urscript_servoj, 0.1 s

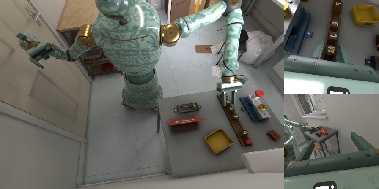R joints 5 47 67 129 -72 96 -60, 358 -344 299, 49 87 -7, 87 -49 6, 110. L joints 69 121 -86 122 -145 15 59, 413 582 38, 71 17 -69, 24 -97 2, 41. Torso joints 147. Base. Camera 784 205 732, -49 -14 -86, -11 99 -9
servoj([0.0941, 0.8194, 1.1761, 2.2534, -1.2589, 1.6808, -1.0550]) # right
rq_move(0) # right
servoj([1.2111, 2.1133, -1.5015, 2.1293, -2.5278, 0.2653, 1.0290]) # left
rq_move(159) # left
set_torso([0.147])
set_base([0.000, 0.000, 0.0000])

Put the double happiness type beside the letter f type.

servoj([1.2075, 2.1140, -1.4978, 2.1291, -2.5248, 0.2638, 1.0285]) # left
rq_move(224) # left
set_base([0.000, 0.000, -0.0001])
